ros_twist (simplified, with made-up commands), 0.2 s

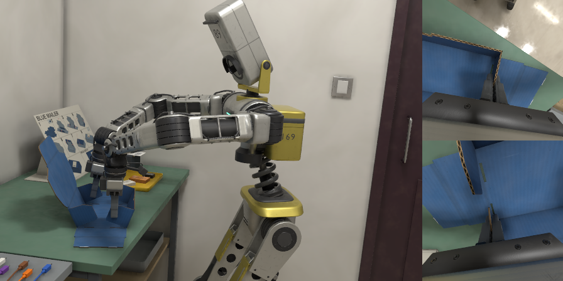R 548 -132 841, 18 -1 -98, 2 100 0, 2. L 472 95 852, 0 0 -100, 2 100 0, 3. Base. Camera 457 1539 1376, -18 -96 -19, -98 17 7

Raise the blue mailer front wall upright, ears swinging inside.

right_twist: {linear: {x: -0.019, y: 0.001, z: -0.019}, angular: {x: -0.02, y: -0.54, z: -0.01}}
right_gripper: {position: 0.000}
left_twist: {linear: {x: 0.024, y: 0.001, z: -0.023}, angular: {x: 0.00, y: -0.37, z: 0.00}}
left_gripper: {position: 0.000}
cmd_vel: {linear: {x: 0.000, y: 0.000}, angular: {z: 0.00}}
